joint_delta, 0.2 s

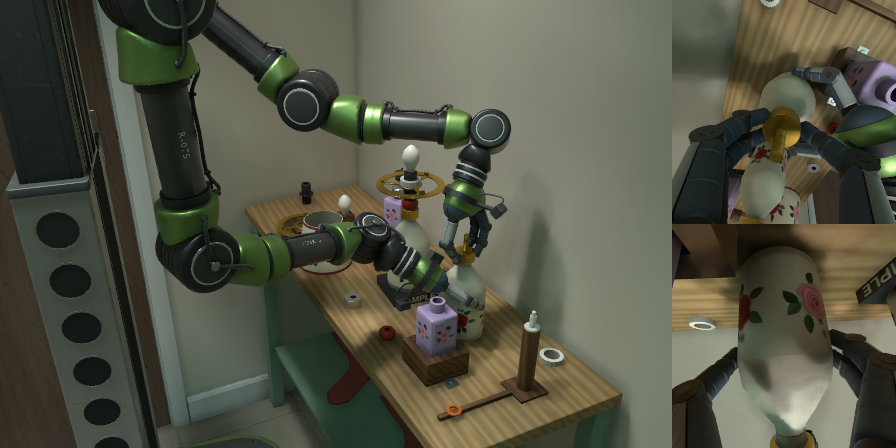R joints -23 -5 86 -61 -55 -37, 581 -112 93, 75 20 -63, -26 97 1, 84, tips 0 -50 145, 12 51 146, -12 51 147. L joints -29 44 45 30 -108 59, 585 -111 183, 8 3 -100, -90 -43 -8, 28, tips 0 23 144, 12 -23 146, -12 -22 146. Torso joints 698. Base. Camera 90 -1108 792, 21 87 -44, 97 -25 -3

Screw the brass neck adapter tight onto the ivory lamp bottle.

R500501499500502500486t500530496i500475498m500477498 L478585337331433126485t500481492i500515496m500513496 B500500500
